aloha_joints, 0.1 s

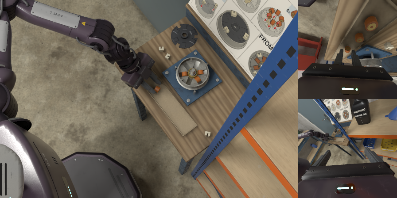R joints 83 128 -69 121 -50 56 -88, 348 -390 316, 52 69 -51, 54 -72 -43, 110. L joints 82 70 -105 112 -33 2 66, 487 185 35, 33 -52 -79, 87 50 3, 26. Torso joints 727. Base. Camera 332 -192 1291, 9 26 -96, 89 -46 -4
[1.423, 1.228, -1.840, 1.955, -0.584, 0.028, 1.156, 0.23, 1.442, 2.227, -1.212, 2.112, -0.865, 0.980, -1.538, 1.00, 0.727, 0.000, 0.000, 0.000]

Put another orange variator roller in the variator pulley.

[1.478, 1.201, -1.853, 2.012, -0.651, -0.103, 1.234, 0.23, 1.442, 2.226, -1.209, 2.111, -0.867, 0.981, -1.537, 1.00, 0.726, 0.000, 0.000, 0.000]
